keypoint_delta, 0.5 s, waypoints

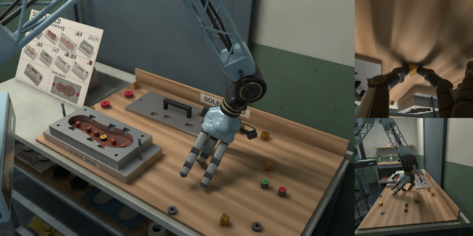R 72 693 864, -37 92 12, -28 1 -96, 16, tips 0 -23 176, 30 125 157, 0 17 178, -30 124 158. Base. Camera 729, 0 55 84, 100 0 0

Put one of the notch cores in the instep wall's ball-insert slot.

R500499499494500484503500515t500513496i500485512m500484494r500485511 B500500500
